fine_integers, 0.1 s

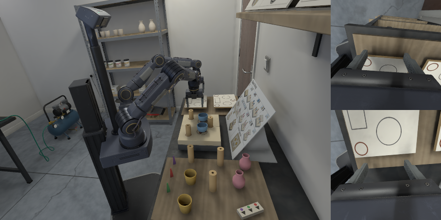R 521 45 73, 5 10 -99, 91 -42 0, 90. L 631 284 73, -5 -9 -99, 91 -42 0, 90. Base. Camera 120 -1059 644, 15 88 -45, 97 -22 -12
52126,4516,7306,-25976,-16602,-1404,9000,63134,28438,7262,26033,16593,-1359,9000,0,0,0

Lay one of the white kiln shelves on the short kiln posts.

52261,4753,4945,-25979,-16592,-1263,9000,63020,28142,4893,26030,16591,-1367,9000,15,13,-2
